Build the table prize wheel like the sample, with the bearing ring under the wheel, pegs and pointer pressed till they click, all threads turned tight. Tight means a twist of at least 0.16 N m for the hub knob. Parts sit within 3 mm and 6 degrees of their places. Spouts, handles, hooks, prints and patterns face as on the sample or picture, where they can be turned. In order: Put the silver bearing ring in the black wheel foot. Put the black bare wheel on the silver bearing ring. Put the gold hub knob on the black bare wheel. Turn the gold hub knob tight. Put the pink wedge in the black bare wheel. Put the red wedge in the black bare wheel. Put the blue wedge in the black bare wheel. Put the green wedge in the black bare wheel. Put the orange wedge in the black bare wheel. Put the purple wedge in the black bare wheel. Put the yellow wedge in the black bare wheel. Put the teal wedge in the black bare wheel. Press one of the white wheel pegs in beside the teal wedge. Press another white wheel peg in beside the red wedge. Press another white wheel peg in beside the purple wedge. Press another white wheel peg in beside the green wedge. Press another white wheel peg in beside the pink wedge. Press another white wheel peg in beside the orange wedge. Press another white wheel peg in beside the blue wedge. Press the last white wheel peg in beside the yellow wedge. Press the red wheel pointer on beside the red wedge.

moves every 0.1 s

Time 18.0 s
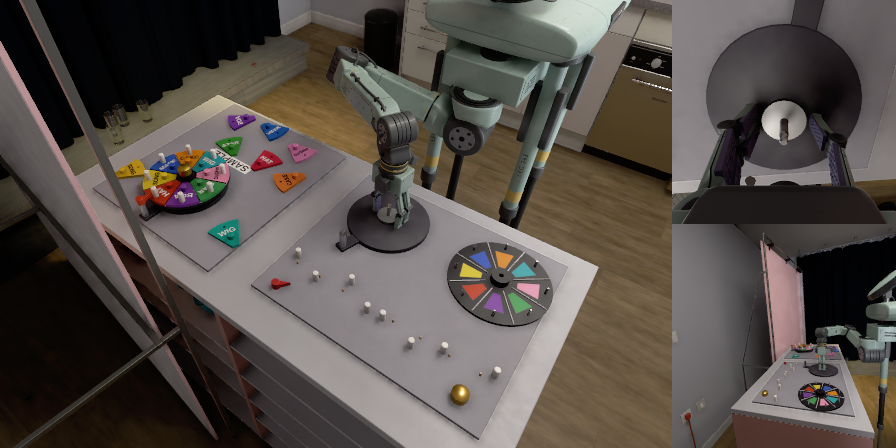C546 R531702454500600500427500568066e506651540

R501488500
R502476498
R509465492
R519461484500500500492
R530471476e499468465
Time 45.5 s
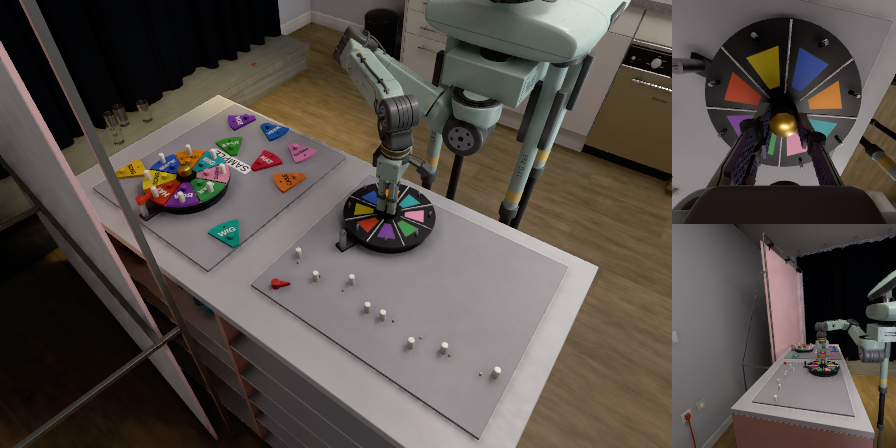C546 R531692454500600500546500589032e511639541

hold
R501500499500499500511
hold
R500500500
hold
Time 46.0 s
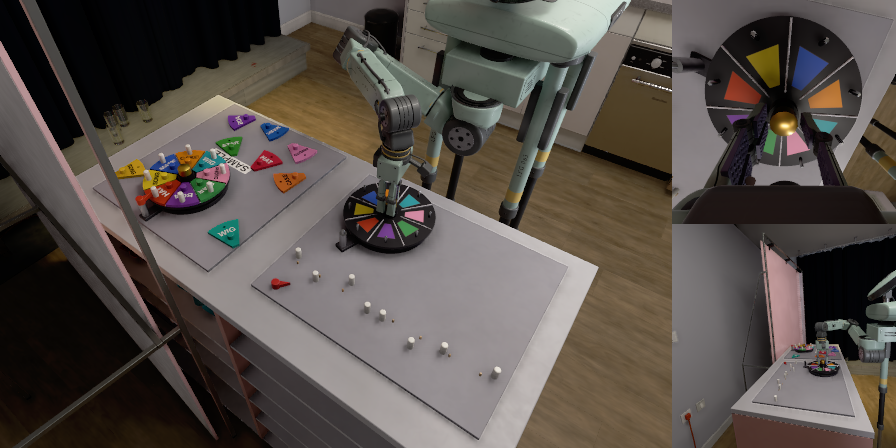C546 R531692454500600500546500589043e511639541

R499500500500498500500
R500500500500488500500
R500500500500475500500
R500500500500460500500
R500500500500450500500e486527492
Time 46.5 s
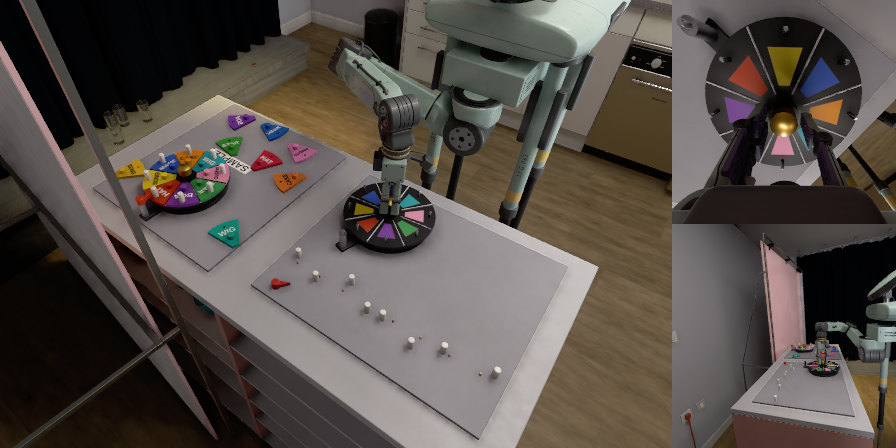C546 R531692454500600500504500600043e507645540

R500500500500445500500e492516495
R500500500500444500500e500500500
R500500500500444500500e500500499
R500500500500444500500e499502499
R500500500500444500500e501498500
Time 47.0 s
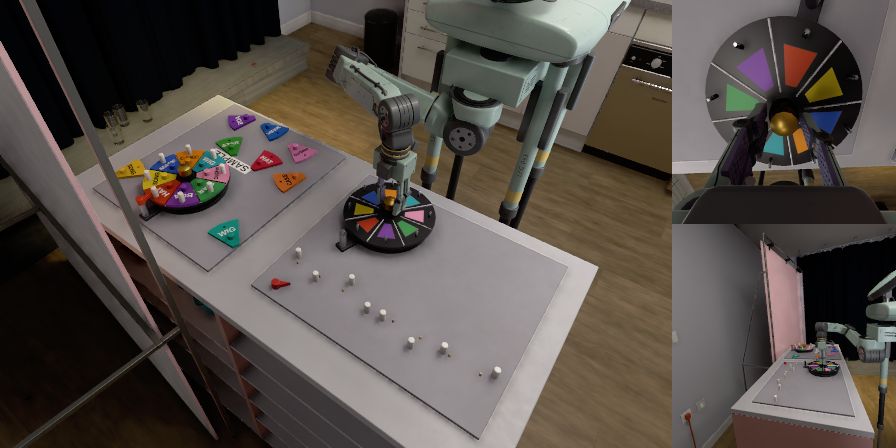C546 R531691454500600500417500556043e505649538

R500500500500444500500e500500499
R500500500500445500500e499502498
R500500499500444500500e500498500
R500500500500444500500e502495501
R500500500500444500500e499502500
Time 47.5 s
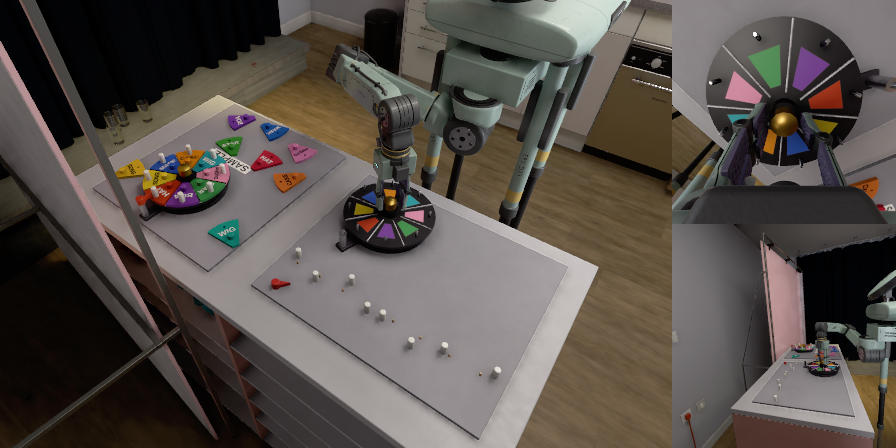C546 R531691454500600500408500460043e505649538

R500500500500444500500e499502500
R500500500500443500500e501498501
R500500500500444500500e501498501
R500500500500445500500e500500500
R500500500500445500500e499501500
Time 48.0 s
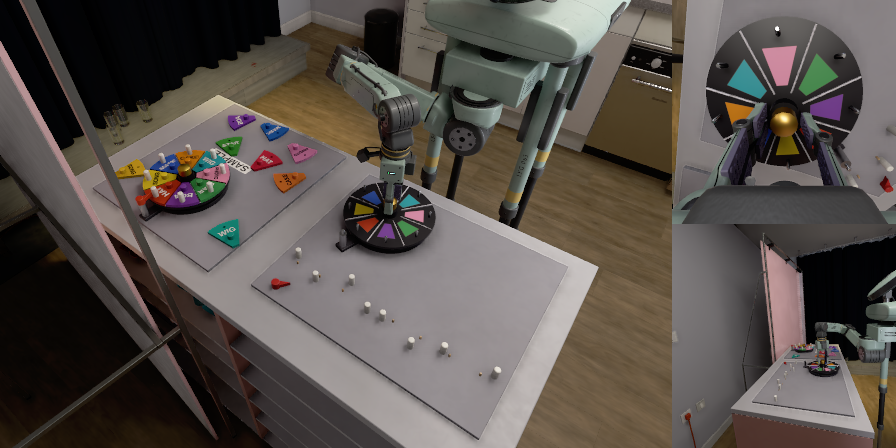C546 R531692454500600500486500401043e505649538

R500500500500444500500e499501500
R500500500500443500500e500500500
R500500500500444500500e500500501
R500500500500444500500e500500500
R500500500500446500500e500500501
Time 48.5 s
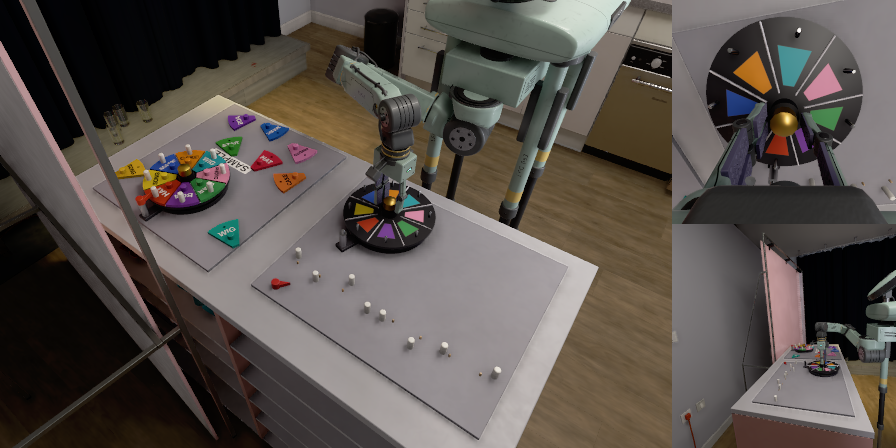C546 R531692454500600500577500437043e505649538

R500500500500453500500e497507499
R500500500500466500460
R500500500500481500460
R500500500500493500460
R500500500500499500461
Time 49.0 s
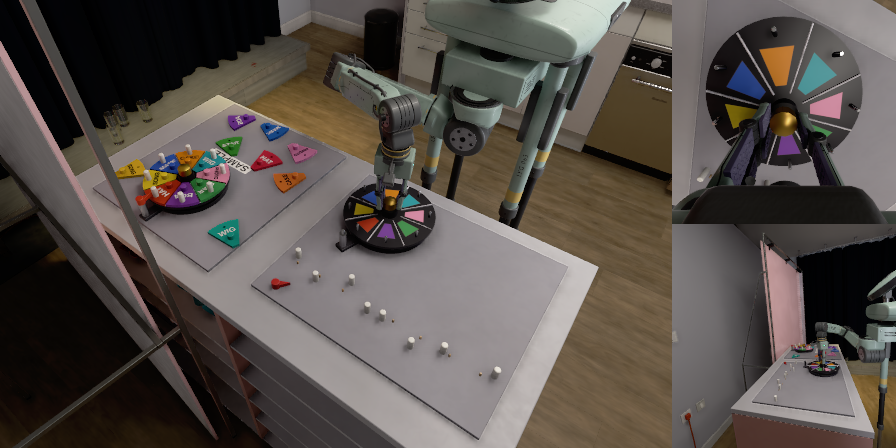C546 R531691454500600500597500474033e503653537

hold
hold
hold
hold
R500500500500502500500
